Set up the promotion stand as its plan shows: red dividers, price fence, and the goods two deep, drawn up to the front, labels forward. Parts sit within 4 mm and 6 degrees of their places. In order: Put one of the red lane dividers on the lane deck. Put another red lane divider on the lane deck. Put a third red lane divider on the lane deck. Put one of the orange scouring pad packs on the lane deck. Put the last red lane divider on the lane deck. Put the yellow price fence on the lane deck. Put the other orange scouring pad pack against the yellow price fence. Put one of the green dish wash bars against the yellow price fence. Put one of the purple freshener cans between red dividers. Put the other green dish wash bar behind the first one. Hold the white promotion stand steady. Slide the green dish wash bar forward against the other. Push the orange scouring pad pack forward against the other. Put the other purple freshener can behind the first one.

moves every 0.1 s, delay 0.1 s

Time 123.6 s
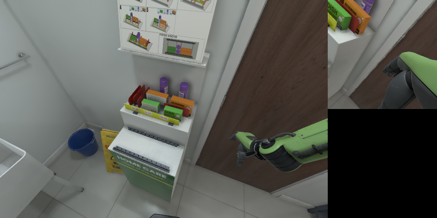C546 R572636318500600500511500599096t515488623i521606624m504606625r487607622e601522281 E507547

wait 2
Ri501500500r500489501
Ri502500500m501500500r500458494
Rm502500500r502436467
Rm502500500r503448447
Ri501500500r502476456
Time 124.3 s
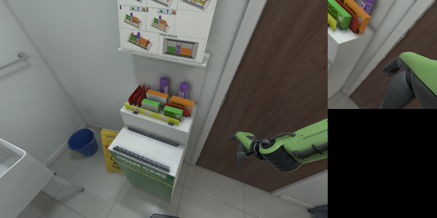C546 R572636318500600500511500599096t515488623i523605624m505606625r488564614e601522281 E507547

Rr501496478
Rr500499493
Rr500500495
Rr500501496 B500500502
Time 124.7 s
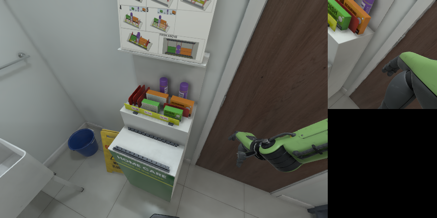C546 R572636318500600500511500599096t515488623i524605624m506606625r490539570e601522281 E507547

B500500507
B500500515
B500500523
R499500501 B500500530
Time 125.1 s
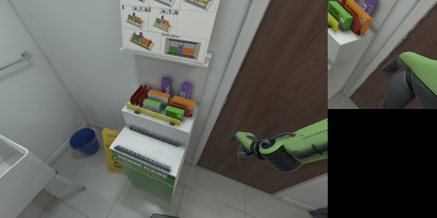C546 R572636318500600500511500599096t515488623i524605624m506606625r490540566e600522281 E507547

B500500537
B500500544
R499500500 B500500550
B500500556
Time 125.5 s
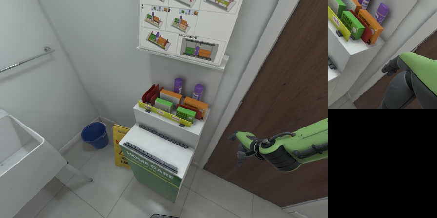C546 R572636318500600500511500599096t515488623i524605624m506606625r490540566e599522284 E507547

B500500561
R499500501 B500500566
B500500570
B500500574
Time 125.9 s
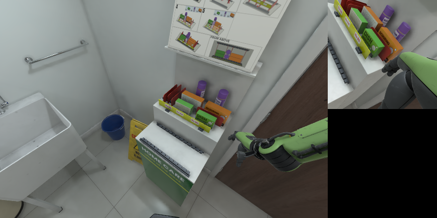C546 R572636318500600500511500599096t515488623i524605624m506606625r490540566e598522285 E507547

B500500577
R499499500 B500500580
B500500582
B500500584
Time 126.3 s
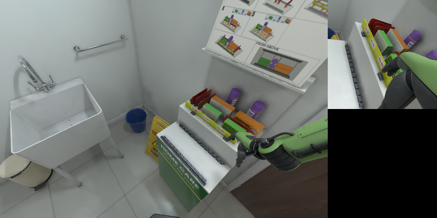C546 R572636318500600500511500599096t515488623i524605624m506606625r490540566e598522285 E507547

B500500584
B500500584
B500500583
B500500582
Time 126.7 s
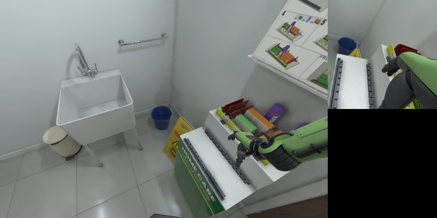C546 R572636318500600500511500599096t515488623i524605624m506606625r490540566e600522282 E507547

B500500580
B500500577
B500500573
B500500570
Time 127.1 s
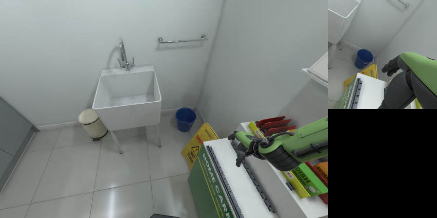C546 R572636318500600500511500599096t515488623i524605624m506606625r490540566e598522285 E507547

B500500565
R500500499 B500500559
B500500554
B500500549
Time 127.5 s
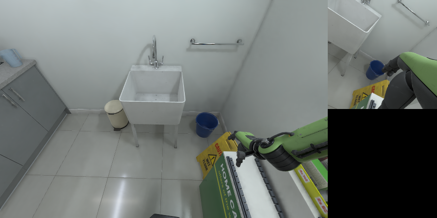C546 R572636318500600500511500599096t515488623i524605624m506606625r490540566e599522284 E507547

B500500542
B500500535
B500500528
R501500499 B500500521
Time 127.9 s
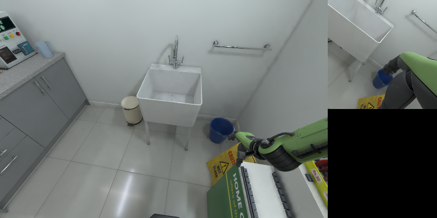C546 R572636318500600500511500599096t515488623i524605624m506606625r490540566e599522283 E507547

B500500513
B500500506
B503500501
B510500500
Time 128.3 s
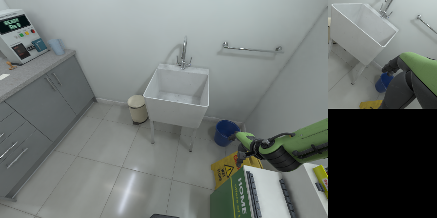C546 R572636318500600500511500599096t515488623i524605624m506606625r490540566e600522282 E507547

R500500501 B519500499
B527500499
B535500500
B543500500
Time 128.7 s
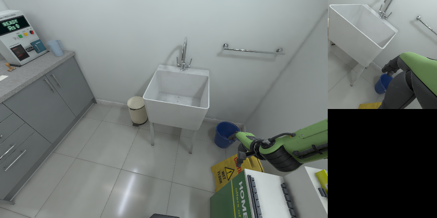C546 R572636318500600500511500599096t515488623i524605624m506606625r490540566e601522284 E507547

B549500500
B555500500
B560500500
B564500500
